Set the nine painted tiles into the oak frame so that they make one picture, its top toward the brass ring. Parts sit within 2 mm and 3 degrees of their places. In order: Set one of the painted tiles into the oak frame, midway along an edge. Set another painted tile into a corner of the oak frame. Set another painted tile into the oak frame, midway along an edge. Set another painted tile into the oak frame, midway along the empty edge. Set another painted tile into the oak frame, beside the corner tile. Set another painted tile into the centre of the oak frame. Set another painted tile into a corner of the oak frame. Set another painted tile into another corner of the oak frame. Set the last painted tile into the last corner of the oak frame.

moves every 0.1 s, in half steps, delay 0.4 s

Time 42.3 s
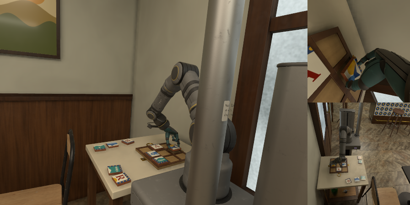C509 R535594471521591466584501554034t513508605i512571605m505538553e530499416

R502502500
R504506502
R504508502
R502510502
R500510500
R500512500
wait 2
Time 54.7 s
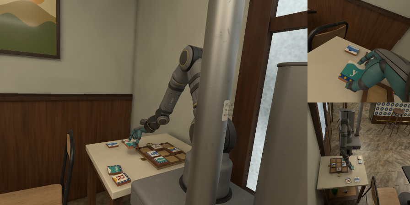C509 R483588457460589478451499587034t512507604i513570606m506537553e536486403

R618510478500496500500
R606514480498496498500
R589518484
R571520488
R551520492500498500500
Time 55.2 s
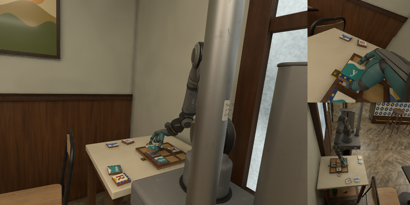C509 R510589451460589477449499586034t512507604i513570606m506537553e544483399

R534518494
R518514498t502511500i500489499
hold
hold
hold
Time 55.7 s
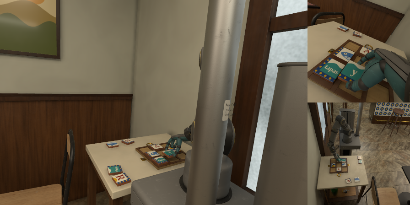C509 R529593448461589476447500585034t512507604i513570606m506537553e550485401

hold
hold
hold
R498500500
hold
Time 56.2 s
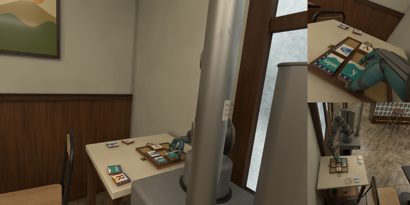C509 R531594447461589476447500585034t513507605i512570605m506537553e552486403

hold
Rt499512499
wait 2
R498500502500496500500
R498502502500494500500
R498506502
R498510500
R500510500
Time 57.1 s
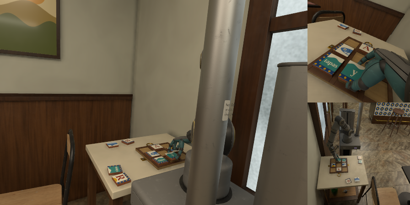C509 R531594447461589476447500585034t512507605i512570605m506537553e552486403

R500510500
hold
R500504502
hold
hold
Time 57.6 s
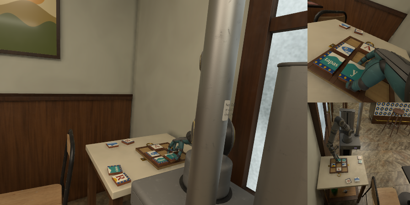C509 R531596447462589475444500583034t512507605i512570605m506537553e552487405

hold
R498500500
R498498500
R496498498
R496498498
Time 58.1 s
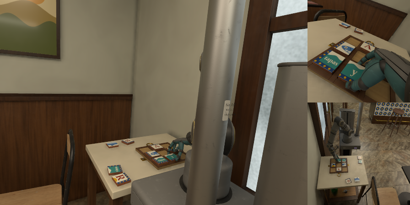C509 R531597447462589475444500583034t513507605i512570605m506537553e552487405

hold
hold
hold
R500500500
hold
R500502502
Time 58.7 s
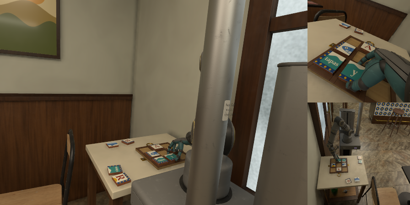C509 R530597447462589475445500583034t512507605i512570605m506537553e552487405

hold
hold
hold
R498496500
R498492500
hold
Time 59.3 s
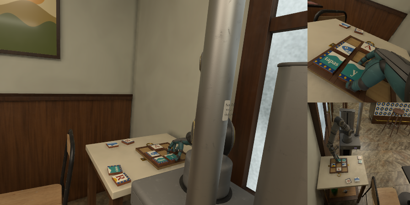C509 R530597447462589475445500583034t512507605i512570605m506537553e552487405

hold
hold
R500502500
R500504500
R500508500
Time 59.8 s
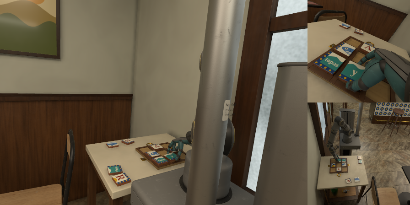C509 R530596447462589475445500583034t512507605i512570605m506537553e552487404

hold
hold
hold
R500500500
R500498500
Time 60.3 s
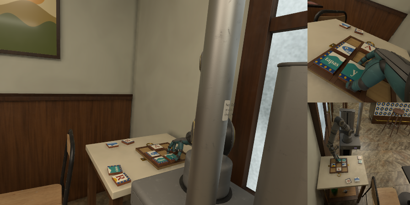C509 R530597447462589475445500583034t512507605i512570605m506537553e552487405

R502498502
R502498504
hold
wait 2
R500500500
hold
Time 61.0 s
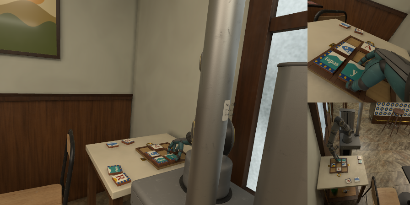C509 R531597447462589475444500583034t512507605i512570605m506537553e552487405

R500502500
hold
hold
R498500500
R498498500
R498498498
R496498498
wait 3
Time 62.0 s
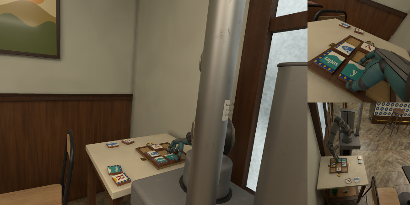C509 R531597447462589475445500583034t512507605i512570605m506537553e552487405

R500500500
R500502500
hold
hold
hold
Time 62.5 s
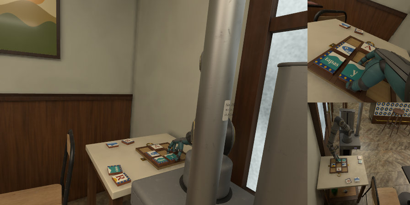C509 R530596447462589475445500583034t512507604i512570605m506537553e552487405

hold
R500500500t499511499i502489499
hold
R502500498
hold
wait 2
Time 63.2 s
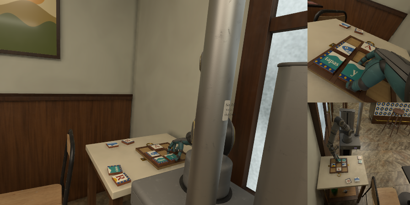C509 R530597447462589475445500583034t512507604i512570605m506537553e552487405

R498502500
hold
R498502500500500500500
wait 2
R500500500500502500500
R500498500
R500498500500504500500t501511499
R500498500500506500500
hold
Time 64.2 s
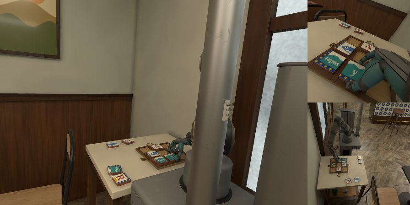C509 R531597447462589475445500583034t512508604i513571605m506537553e552487405

hold
R500500502
R500502502500498500500
hold
hold
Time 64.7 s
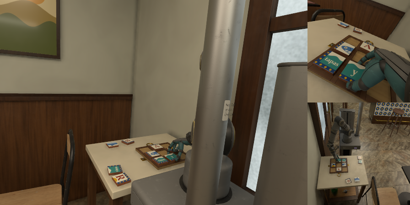C509 R531597447461589476448500585034t511508604i513571605m506537553e552487404

hold
R498500500t500505500i500494500
Rt499500500i500499500
Rt500499500i500501500
R500498500t500498500i500502500
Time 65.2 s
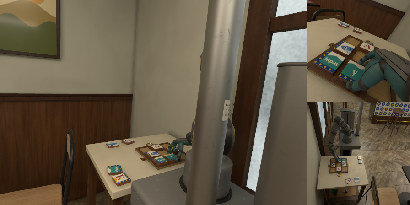C509 R531597447461589476447500585034t512508604i513570605m506537553e552487404

R500490500t500498500i500502500
R498482500500498500500t500497500i500503500
R494472503502496498500i500502500
R487466506502492496500t501499500m500499504
R473466511505486493500m500499506
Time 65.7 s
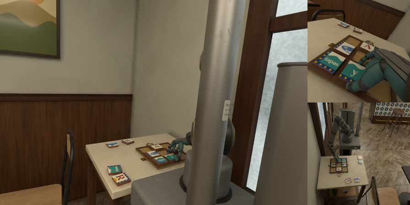C509 R531597447461589476447500585037t512506604i513573605m506537553e552487404

R459468515507478489500m500499506
R446476520511470487500m500500505
R436482523512466484500m500500504
R431490526516462484500
R427494527518462484500
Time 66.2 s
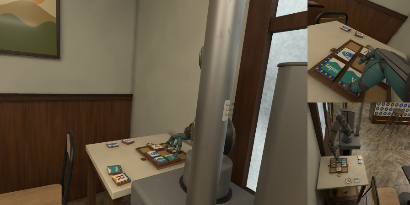C509 R528590448465590475442500582039t512504604i513575605m506536558e550484400

R426498525518460486500
R428500524518460486500
R430498524521460488500
R430498524521462490500
R428498524521462492500
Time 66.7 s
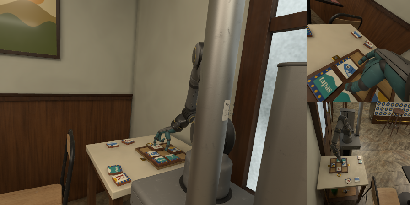C509 R514588453483596479422500563039t513504604i513575605m506536562e544483399

R428500524521460492500
R430500522523460493500
R432500522523460493500
R432498522524462495500
R432500524524462497500
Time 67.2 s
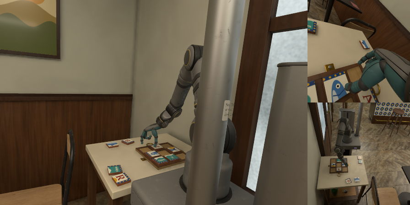C509 R499588459497599490407500537039t513504604i513575605m506536562e538485402

R432498524524462499500
R434500522524460501500
R434500522524460501500
R434500522525460503500
R434500524525462503500
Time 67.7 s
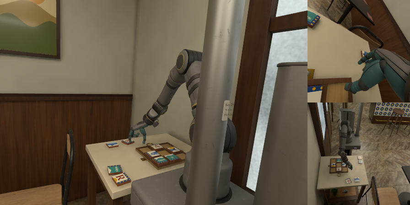C509 R484588464501600508400500508039t513504604i513575605m506536562e533489406

R436500523523462505500
R436504523523462507500
R438510523521462510500
R442516521521464510500
R450522520517468508500
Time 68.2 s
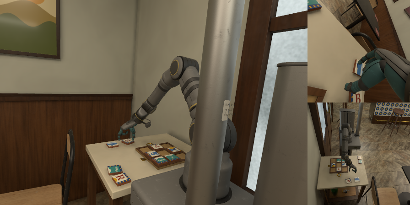C509 R469588470495597525403501478039t513504604i513575605m506536562e528495411

R460524517515474506500
R469524514511480507500
R479520508507488505500
R489516505504492504500
R494510503
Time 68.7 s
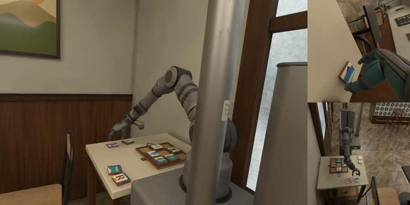C509 R456591475481591536412501452039t513504604i513575605m506536562e524504417

R498504500
hold
hold
hold
hold
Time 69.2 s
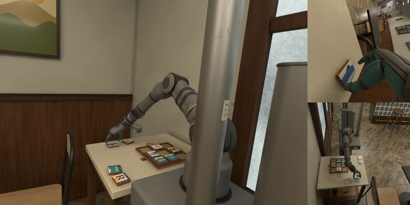C509 R451595476475589539417500445039t513504604i513575605m506536562e523510421

hold
R502498500
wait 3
R502504504t500497500i500503500
R501510506
R499520508
R495524511
R495522511
R495516509
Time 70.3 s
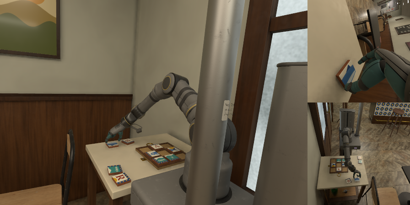C509 R452595476475589539416500445041t512503604i513576605m506536562e523510421

R496508504
hold
R500500500
hold
hold
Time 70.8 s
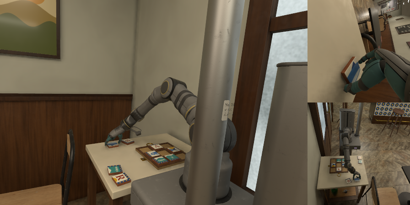C509 R451599478475589539416500445043t512501604i513577605m506536562e521515423

Rt500506500i500495500
hold
Ri500495500
Rt500504500i500495500
Rt500504500i500495500
Rt501500500i500499500
Rt501504500i501495500m500500499
Rt501509500i501491500m500500497
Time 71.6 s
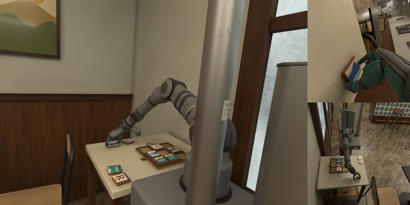C509 R450600478475589539416500445035t512506604i513572605m506536562e521516423

Rt500511500i501489500
Rm500500497
R502496500t500512499i500488499m500500497
R500490500
R502482500498504502500m500500497
R504470500498508502500
R512464497500514500500
R516460496500520500500m500500498
R523464493500530500500
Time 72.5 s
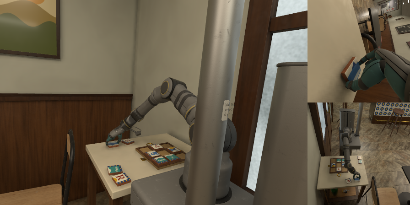C509 R451599478475589539416500445033t513508604i512570605m506536557e521515423

R529468493500538500500e516442468
R533474490500544500500m500501499
R535482490500546500500
R533488490500546500500
R535494490500546500500
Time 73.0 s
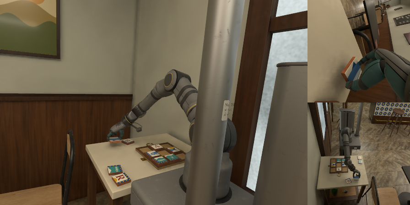C509 R454591478480589542409499458033t513508604i512570605m506536554e524507420

R533498490500546500500
R531500490500544500500
R531502490498542498500
R531500492498540498500e567514522
R531498492500542500500e559516519
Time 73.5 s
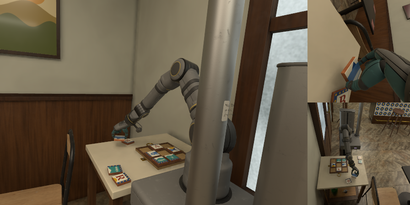C509 R461588476496589546400499492034t513508604i512570605m506537553e529497413

R532496494500544500500e544512513
R532496494502546502500e523502503
R532498494500546500500e508496497
R533500492500546500500
R533500492500546500500
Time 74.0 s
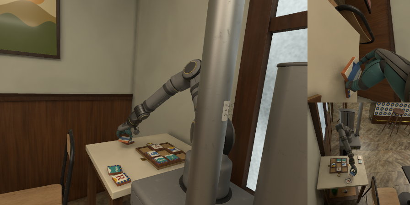C509 R469589473511589544403500524034t513508604i512570605m506537553e541497416

R533498492500548500500
R533498492500548500500
R534500494500548500500
R536500494500546498500e490500501
R536500494500546498500
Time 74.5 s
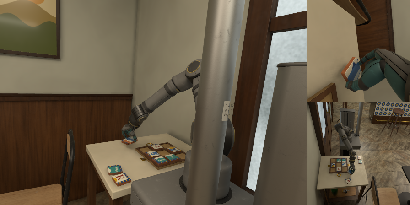C509 R476588472525589538417499556034t513508604i512570605m506537553e544497416

R536500494500546498500t499512499i502488499m500501499
R534500494500546500500
R534498494500548500500
R536498494500548500500
R536498496500548500500
